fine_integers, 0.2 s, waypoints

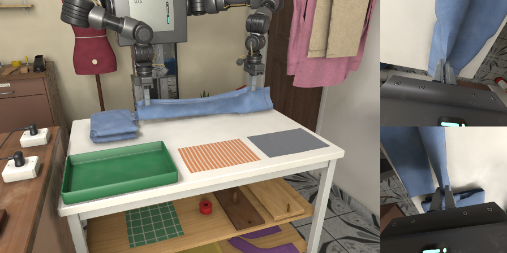R 440 -111 923, 0 0 -100, 100 -1 0, 8. L 453 389 930, 0 0 -100, -100 2 0, 4. Base. Camera 1595 -286 1313, -87 28 -41, 31 95 -2
44040,-11085,92250,22288,22128,-54,801,45293,38918,93031,-22022,22397,-8,425,0,0,0

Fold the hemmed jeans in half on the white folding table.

42698,-11045,90607,22304,22086,-61,827,44098,38923,92359,-22049,22406,24,0,0,0,-1
